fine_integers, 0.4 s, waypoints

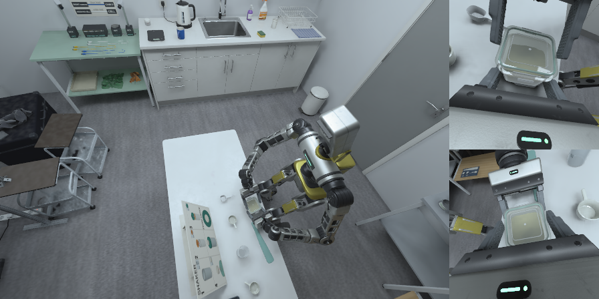R 380 98 71, -20 74 -64, 97 26 0, 87. L 373 120 20, 22 -82 -53, -97 -26 0, 77. Base. Camera 736 392 1231, -19 -52 -83, -98 20 9
38040,9753,7138,-14397,-18718,-6677,8729,37283,11989,2014,18390,-14166,10258,7723,0,0,0

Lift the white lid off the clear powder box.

38831,5794,9745,-14417,-18793,-6707,8100,37331,12033,2052,18510,-14129,10209,7000,-6,2,-1
